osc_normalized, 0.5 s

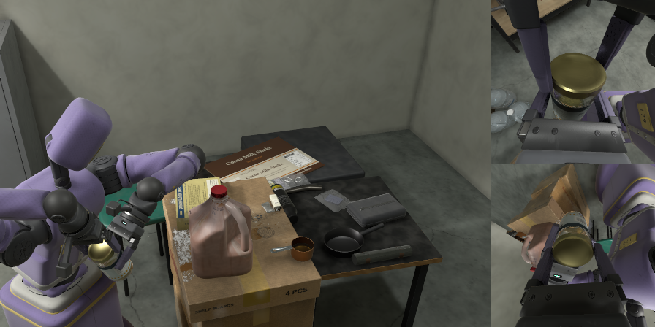R 326 -94 859, 2 41 -91, -90 -39 -20, 62. L 327 -77 818, -10 -81 -58, -99 10 2, 63. Camera 1018 -683 1622, -41 74 -53, 87 49 1

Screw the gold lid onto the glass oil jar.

[0.006, -0.001, 0.000, -0.002, -0.008, -0.007, -1.00, 0.000, 0.000, 0.000, 0.000, 0.000, 0.000, -0.56]
